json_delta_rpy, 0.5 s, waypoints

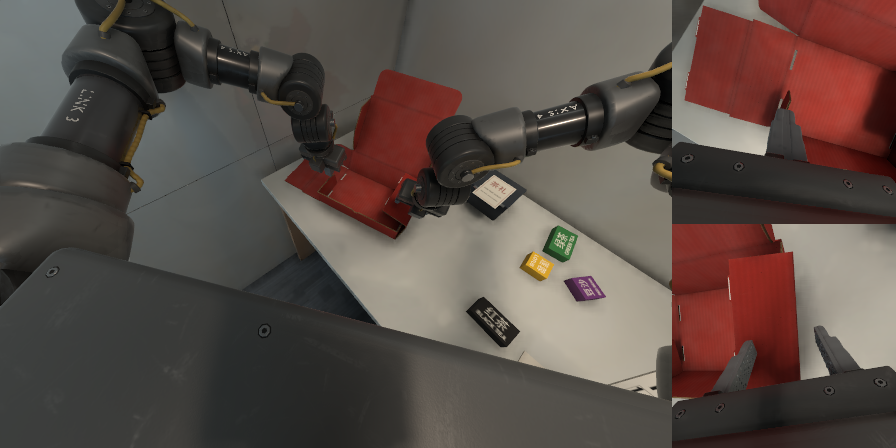R 511 -103 107, 45 2 -89, -17 -98 -11, 70. L 572 147 113, 31 -7 -95, -24 -97 0, 0. Base. Camera 115 16 606, 50 12 -86, 23 -97 0

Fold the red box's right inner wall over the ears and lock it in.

{"right": {"position": {"x": 0.5, "y": 0.4, "z": -1.5}, "rotation": {"roll": -0.6, "pitch": 0.2, "yaw": 0.1}}, "left": {"position": {"x": 27.1, "y": -8.6, "z": -27.3}, "rotation": {"roll": 0.0, "pitch": 0.1, "yaw": -4.3}}, "base": {"forward": -0.1, "left": 0.0, "turn_left": 0.1}}
